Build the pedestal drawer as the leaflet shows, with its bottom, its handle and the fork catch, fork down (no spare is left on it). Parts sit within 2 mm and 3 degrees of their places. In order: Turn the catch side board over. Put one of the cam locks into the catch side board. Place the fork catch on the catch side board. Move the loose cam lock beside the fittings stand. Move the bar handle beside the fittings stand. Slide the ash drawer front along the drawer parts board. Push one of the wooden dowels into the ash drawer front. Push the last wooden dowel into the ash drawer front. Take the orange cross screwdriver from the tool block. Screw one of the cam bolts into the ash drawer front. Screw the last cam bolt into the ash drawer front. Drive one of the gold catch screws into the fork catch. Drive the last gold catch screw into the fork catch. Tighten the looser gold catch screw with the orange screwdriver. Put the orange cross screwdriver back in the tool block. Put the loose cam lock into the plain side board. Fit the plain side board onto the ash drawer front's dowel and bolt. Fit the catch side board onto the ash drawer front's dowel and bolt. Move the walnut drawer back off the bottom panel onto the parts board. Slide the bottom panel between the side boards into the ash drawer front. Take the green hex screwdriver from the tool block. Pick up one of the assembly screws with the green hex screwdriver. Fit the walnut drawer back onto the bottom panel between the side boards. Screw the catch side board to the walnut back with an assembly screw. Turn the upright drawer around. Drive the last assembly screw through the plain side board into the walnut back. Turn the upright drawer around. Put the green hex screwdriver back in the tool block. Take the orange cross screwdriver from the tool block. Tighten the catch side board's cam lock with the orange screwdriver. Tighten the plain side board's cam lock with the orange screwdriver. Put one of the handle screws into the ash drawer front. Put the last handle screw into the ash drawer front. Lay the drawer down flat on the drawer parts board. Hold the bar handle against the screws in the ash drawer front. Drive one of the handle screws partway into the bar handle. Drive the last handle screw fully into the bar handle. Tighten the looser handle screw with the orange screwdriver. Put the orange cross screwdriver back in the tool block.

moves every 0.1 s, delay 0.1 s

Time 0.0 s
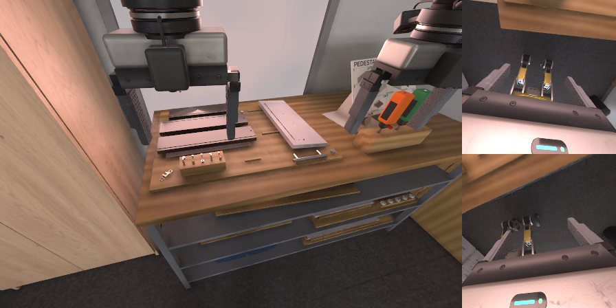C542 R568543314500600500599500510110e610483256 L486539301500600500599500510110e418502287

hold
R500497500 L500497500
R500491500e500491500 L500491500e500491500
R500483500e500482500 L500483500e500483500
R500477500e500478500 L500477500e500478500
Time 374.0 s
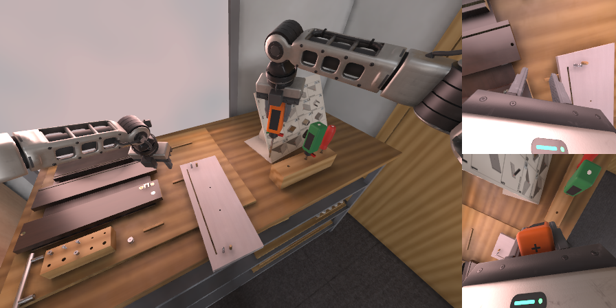C542 R539568369517595527588498453042e582524305 L440614362501594534600500497044e403542284

R526499499502517499500
R527499499502517499500
R526499499502517500500
R523501499502515500500
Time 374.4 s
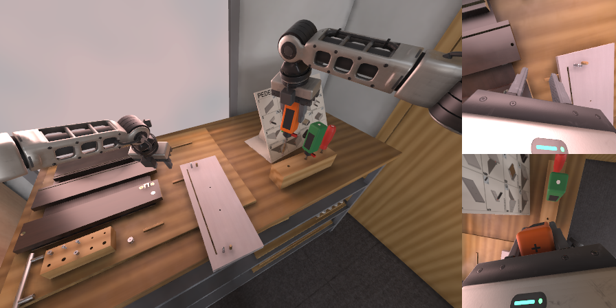C542 R550568368525594524572499431042e586524304 L440614362501594534600500497044e403542284

R520504499502513499500
R513510499501509499500
R507515499500505500500
R503513500e502502499
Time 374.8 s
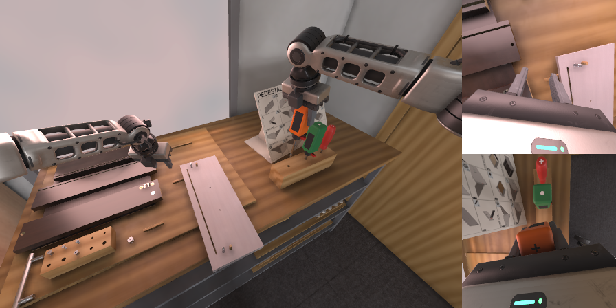C542 R558573368529593521559500419042e589527302 L440614362501594534600500497044e403542284

R500509500
R499503500
hold
hold
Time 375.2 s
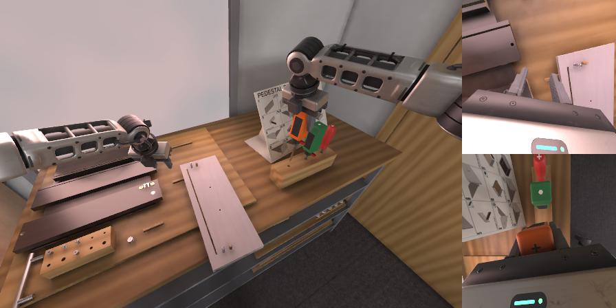C542 R558575368529593521559500419042e590527302 L440614362501594534600500497044e403542284

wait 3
R499498499
hold
R499498500
hold
hold
R500502499
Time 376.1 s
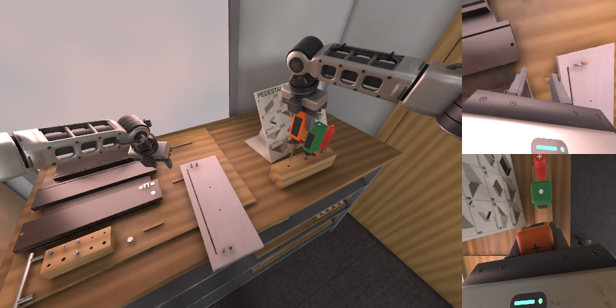C542 R558575368529593521559500419042e589527302 L440614362501594534600500497044e403542284

R500505497
R500508497
R500510497500500501500
R500511498
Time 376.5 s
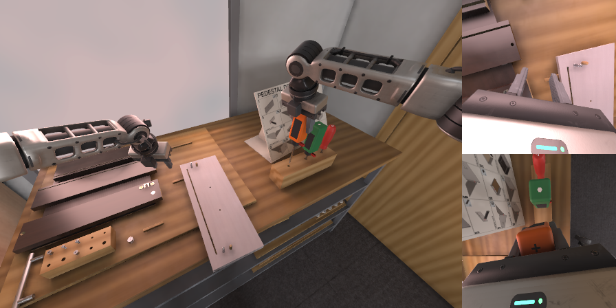C542 R558577367529593521559500419042e590528302 L440614362501594534600500497044e403542284

R500510499
R500509500
R500507500
hold
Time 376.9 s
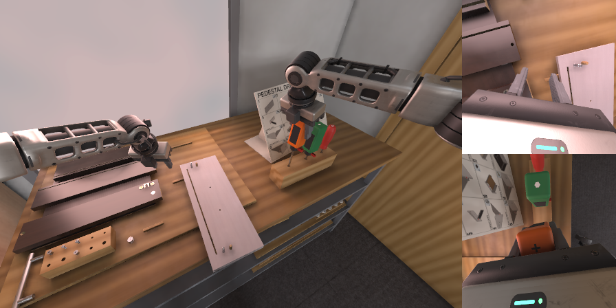C542 R558582367529594521559500419042e591530302 L440614362501594534600500497044e403542284

R500500500
hold
hold
R500502500
R500506500
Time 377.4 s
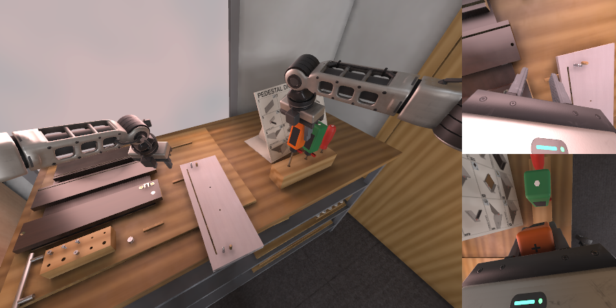C542 R558583367529594521559500419042e591531302 L440614362501594534600500497044e403542284

R500512500
R499516500
R499518500
R499517500
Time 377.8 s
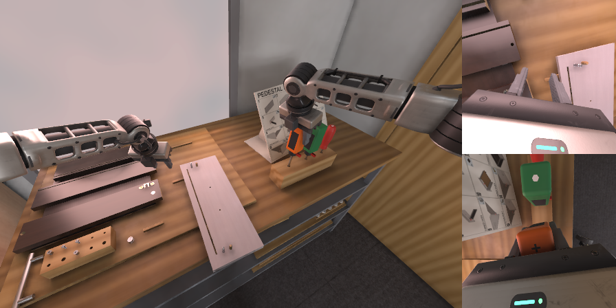C542 R558589367528594521559500419042e591533302 L440614362501594535600500497044e403542284

R500513500
R500508500
R500505500
R500502500
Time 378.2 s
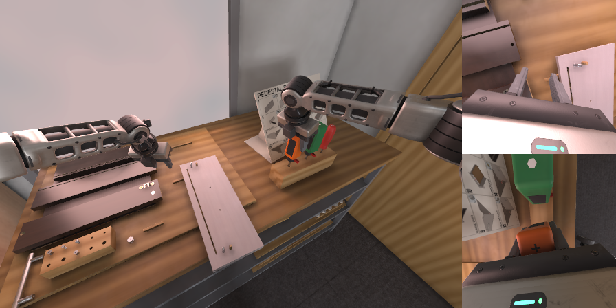C542 R558595367529594521559500419042e590536302 L440614362501594534600500497044e403542284

hold
R500501500500500500526
hold
hold
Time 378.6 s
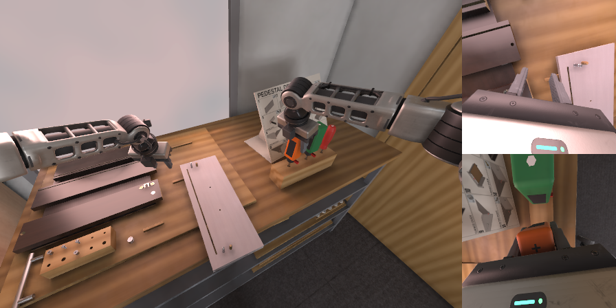C542 R558596367528594521559500419060e590537302 L440614362501594535600500497044e403542284

hold
R500500500
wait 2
R500494500
R500487500
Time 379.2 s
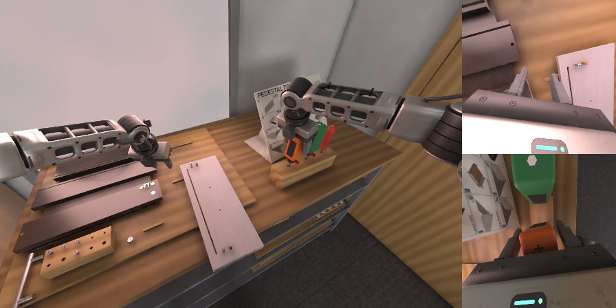C542 R558596367528594521559500419068e590537302 L440614362501594535600500497044e403542284

R500476500e501487500
R500466500e502481500
R500461500
R500459499
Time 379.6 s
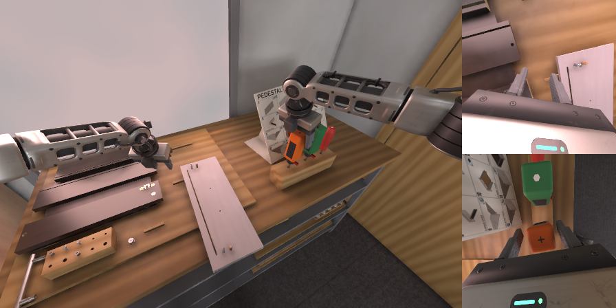C542 R558587367528594521559501419068e591533302 L440615362501594535600500497044e403542285

R500454500
R500453500
R500453500
R500458500e494479500
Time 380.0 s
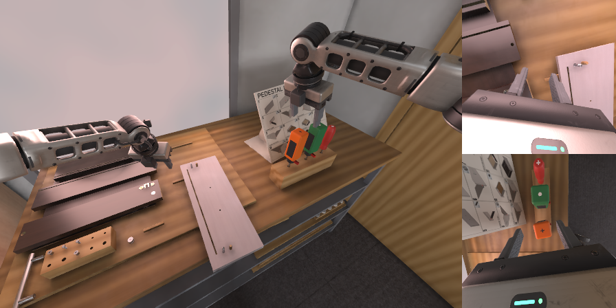C542 R558564367528594521559500419068e589522302 L440614362501594535600500497044e403542284

R500474500
hold
R500505500
R500510500
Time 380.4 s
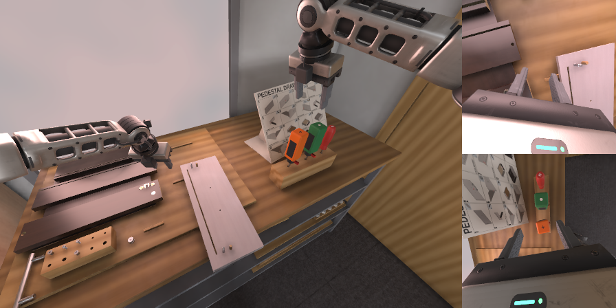C542 R558555367528594521559500419068e588518302 L440615362501594535600500497044e403542284

R500508500
hold
hold
hold
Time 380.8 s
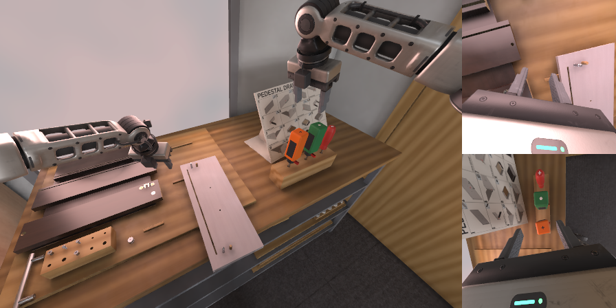C542 R558557367528594521559500419068e589520302 L440615362501594535600500497044e403542284

B500500503
B500500512
B500500525
R498500500 L498500500 B500500539
B500500550
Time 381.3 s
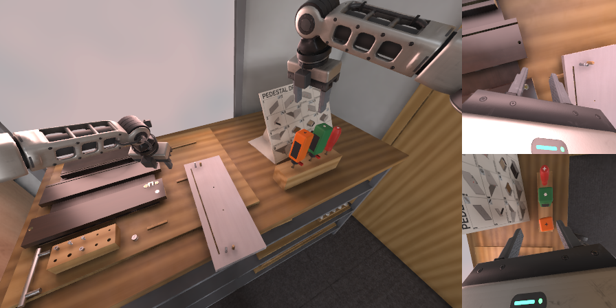C542 R558557367528594521559500419068e588520302 L440614362501594535600500497044e403542284

B500500559
R499500501 L500500499 B500500566
L499500499 B500500571
B500500574
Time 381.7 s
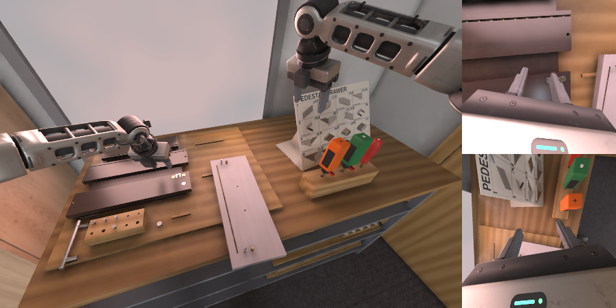C542 R558558367528594521559500419068e588520302 L440614362501594535600500497044e403542284

B500500574
B500500572
B500500567
B500500559
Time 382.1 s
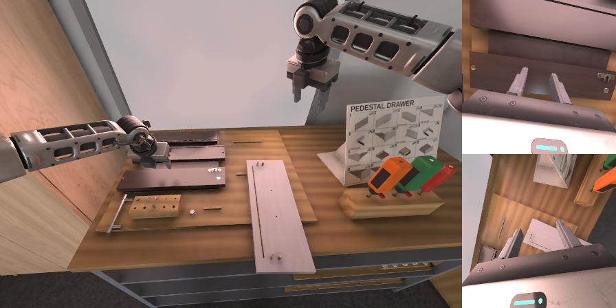C542 R558558367529594521559500419068e588520302 L439614362501594535600500497044e403542284

L501500500 B500500550
B500500539
R501500499 B500500526
R502500499 L501500500 B500500513
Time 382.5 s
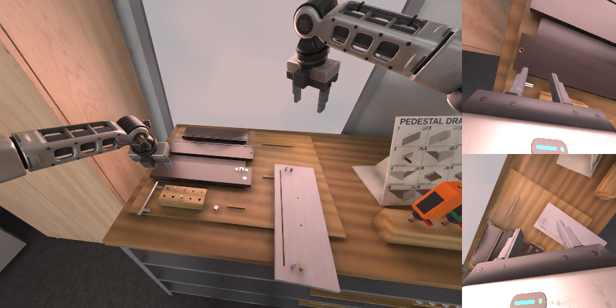C542 R558558367529594521559500419068e588520302 L440615362501594535600500497044e403542284

L502500501
R502500500
hold
hold
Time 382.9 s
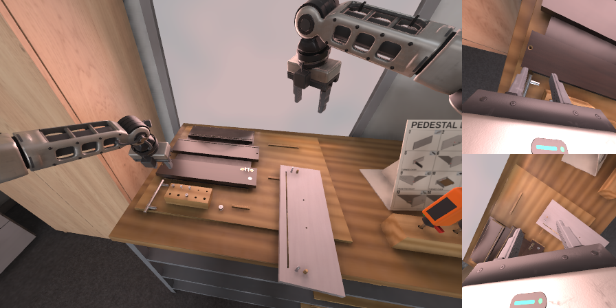C542 R558558367528594521559500419068e589520302 L440615362501594535600500497044e403542284

R499501499500500500465
R495505497499498500500
R489511494498496501500
R479520489497493502500
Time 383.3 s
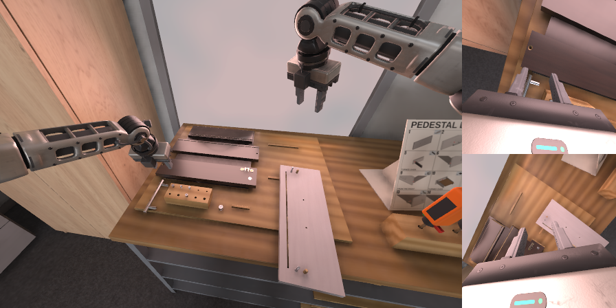C542 R557558366528594521560500420034e589520302 L440615362501594535600500497044e403542284

R472527485496491503500
R467531482496489503500
R465533481495488503500
R465534480495488503500
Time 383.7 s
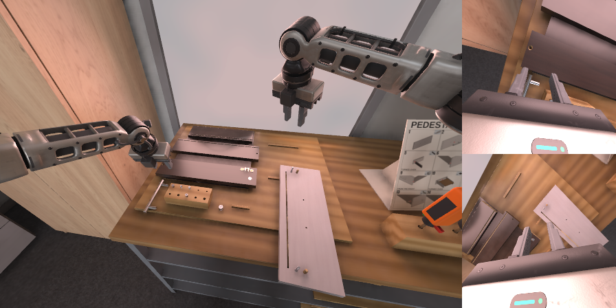C542 R546569360522596519570498428033e588526303 L440615362501594534600500497044e403542284

R465533480495489503500e490513504
R465533481495489503500e489513504
R465533481495488503500e486515505
R465533480495488503500
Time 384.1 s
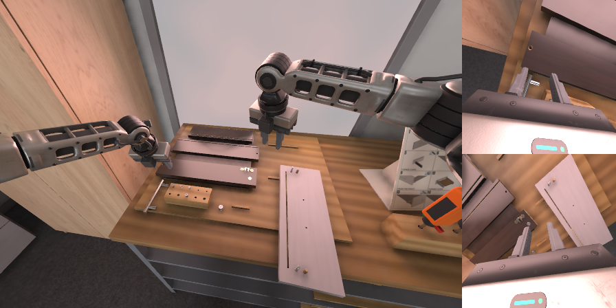C542 R530584352515598515581496442033e583532305 L440615362501594535600500497044e403542284

R466533480495488503500
R466533481495488503500
R465533481495489504500
R465533480495489504500
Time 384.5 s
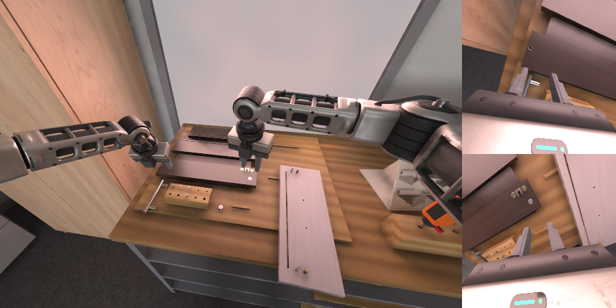C542 R513601342508599509592497460033e573543307 L440615362501594534600500497044e403542284

R466533480496488503500
R467532481496489503500e477517500
R470529483496490503500e476514500
R477521487497492502500
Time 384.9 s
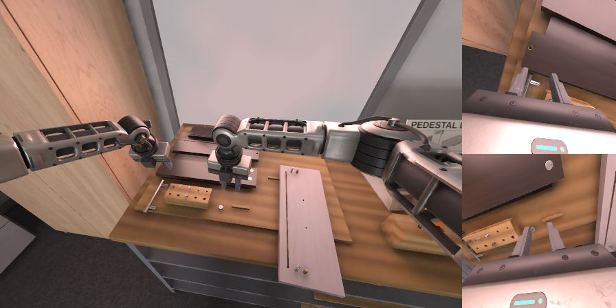C542 R500613334503600503597498475033e566549307 L440615362501594535600500497044e403542284

R485514491498495501500
R493506496499498501500
hold
hold
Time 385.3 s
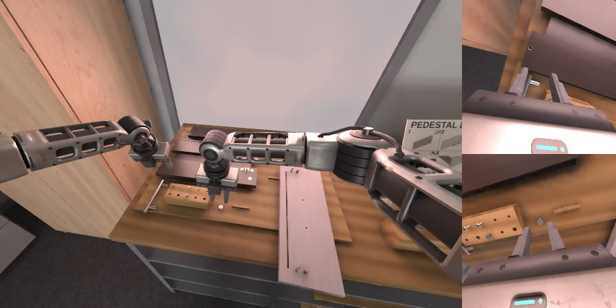C542 R493620330500600500599500483033e560553307 L440615362501594535600500497044e403542284

hold
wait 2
R501500501
hold
hold
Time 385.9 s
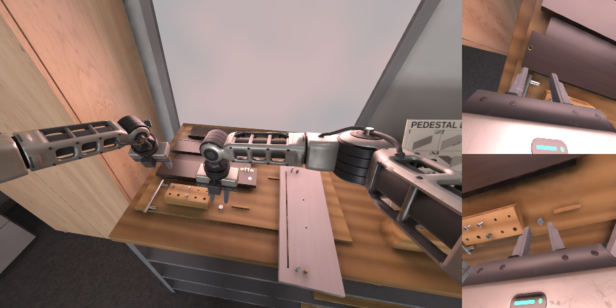C542 R493620330500600500599500483033e560553307 L440615362501594535600500497044e403542284

hold
R501506499
R501511499
R502516499
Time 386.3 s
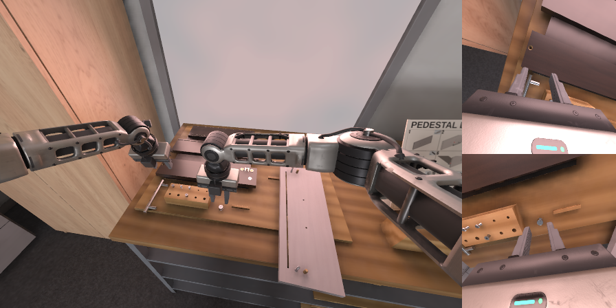C542 R493622330500600500599500483033e560554307 L440615362501594535600500497044e403542284

R501518498
R501516498
R500511500
R500507500
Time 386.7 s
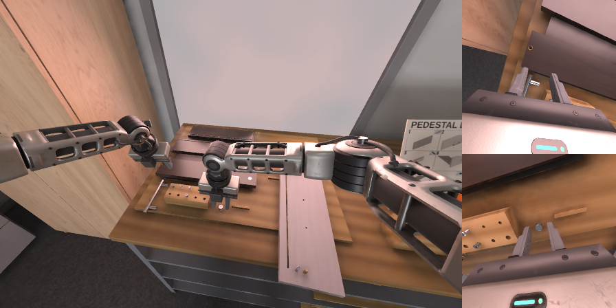C542 R493629329500600500599500483033e559557305 L440615362501594535600500497044e403542284

R500504500
R500502500
hold
hold
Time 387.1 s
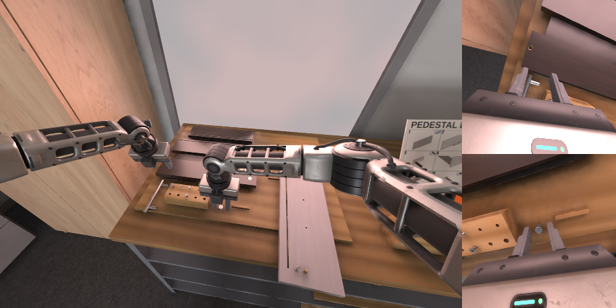C542 R494630329500600500599500483033e559558305 L440615362501594535600500497044e403542284

R500500500500499500467
hold
R500500500500500500500
hold
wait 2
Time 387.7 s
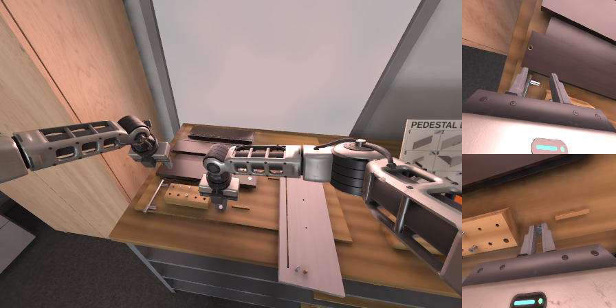C542 R493630329500600500599500483012e559558305 L440615362501594535600500497044e403542284

R500494500 L500496500
R500487500 L500490500
R500479500 L500483500
R500475500 L500479500
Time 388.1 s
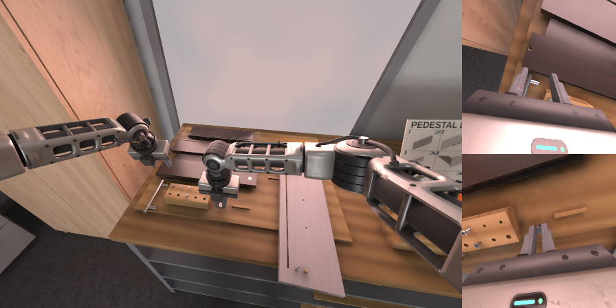C542 R493626329500600500599500483012e560557306 L440612362501594534600500497044e403541284

R500478500e503486504 L500481500
R500484500 L500487500
R500492500 L500494500
L500499500
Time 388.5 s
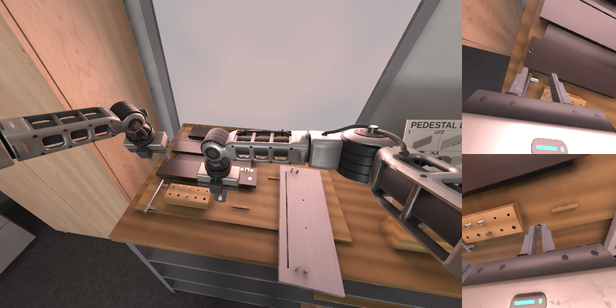C542 R493618329500600500599500483012e561551307 L440605362501594535600500497044e401537284

hold
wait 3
B500500495
B500500488
B500500479
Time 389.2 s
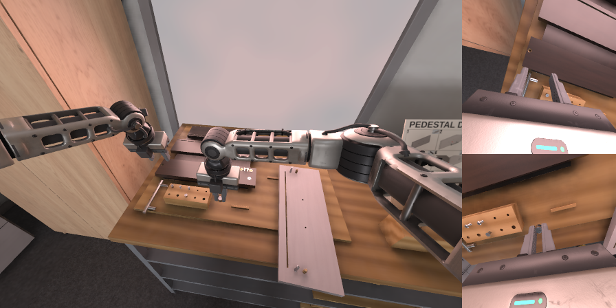C542 R493618329500600500599500483012e561551307 L440605362501594535600500497044e402537284

R501500500 L501500500 B500500470
B500500462
L501500501 B500500455
R501500500 L501500501 B500500448
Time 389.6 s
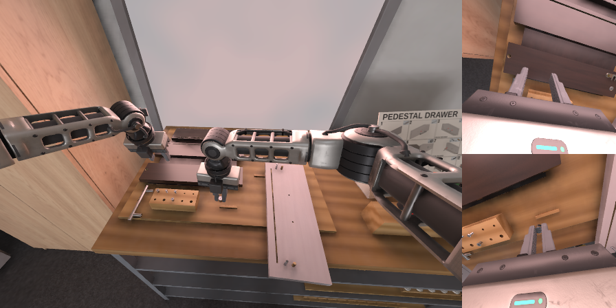C542 R494618329500600500599500483012e560551308 L440605362501594534600500497044e400537282

B500500441
B500500435
L501500500 B500500431
B500500427
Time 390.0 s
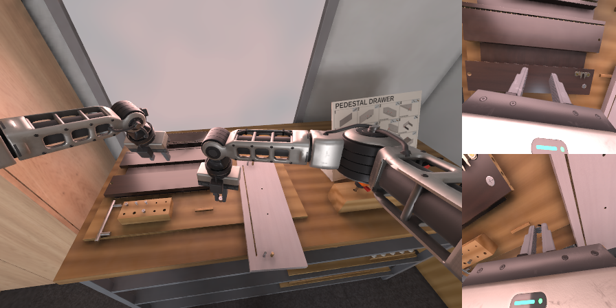C542 R494618329500600500599500483012e559551309 L440605362501594534600500497044e400537281

B500500423
B500500421
R501500500 B500500420
B500500419
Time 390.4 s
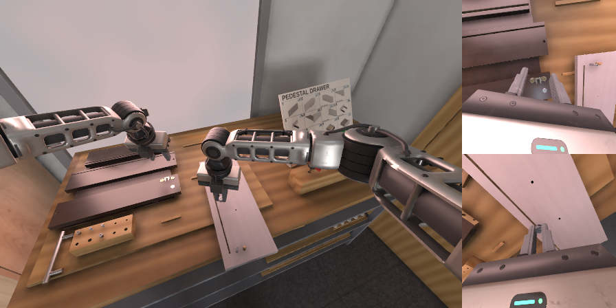C542 R494618329500600500599500483012e559551309 L441605362501594534600500497044e400537281

B500500420
B500500421
B500500424
B500500427
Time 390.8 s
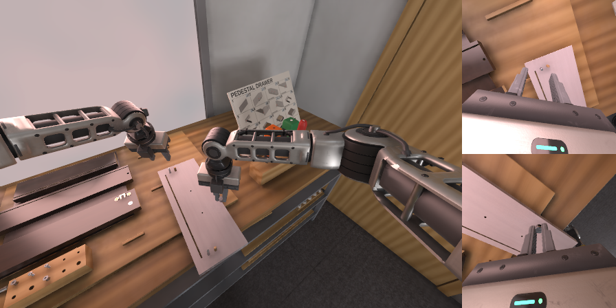C542 R494618329500600500599500483012e559551309 L441605362501594534600500497044e400537281

B500500432
B500500436
R499500500 B500500442
B500500449
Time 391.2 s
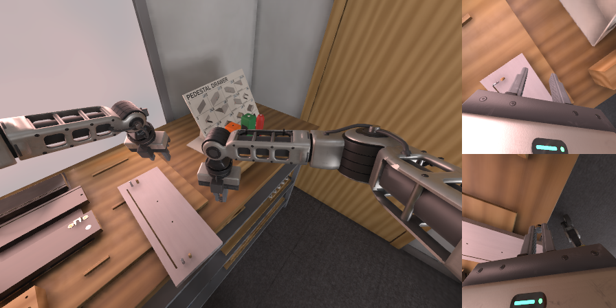C542 R494618329500600500599500483012e562551307 L441605362501594534600500497044e402537284

B500500456
L499500499 B500500464
B500500472
R499500500 B500500480
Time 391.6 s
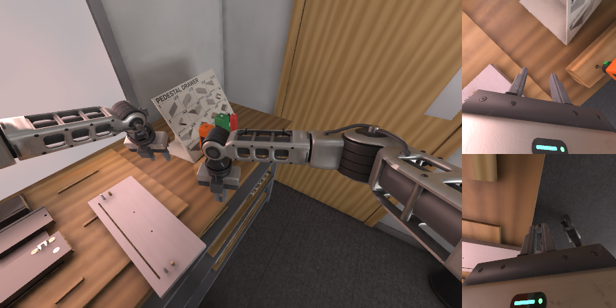C542 R494618329500600500599500483012e560551308 L440605362501594534600500497044e401537283

L499500500 B500500488
R499500500 L498500500
hold
hold
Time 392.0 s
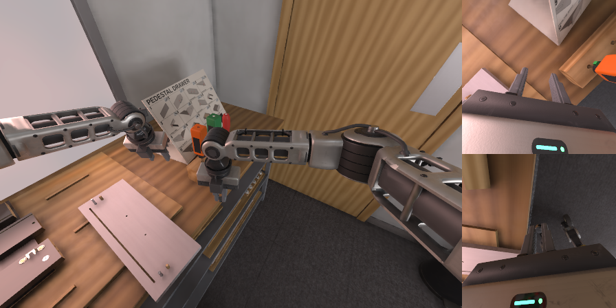C542 R493618329500600500599500483012e561552307 L440605362501594535600500497044e401537284

hold
L495499496500500500540
L488497490500500500540
L478494483500500500540
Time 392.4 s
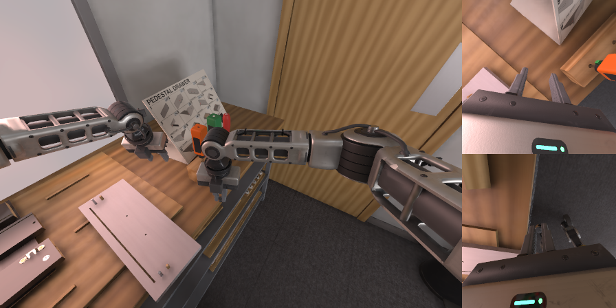C542 R493618329500600500599500483012e561551307 L438604361501594535600500497059e400537283

L470492476500500500530
L466491472
L464490471
L463490471
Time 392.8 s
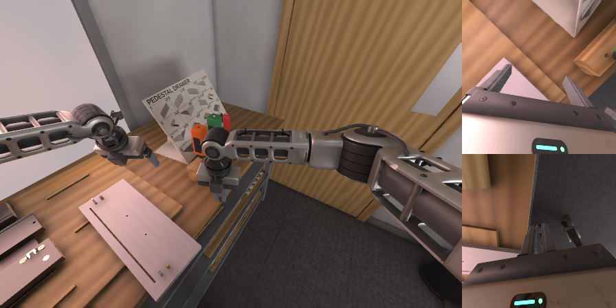C542 R493618329500600500599500483012e561552307 L423600348501594535600500497105e386534269

L463490471
L464490470
L464491470
L465491472
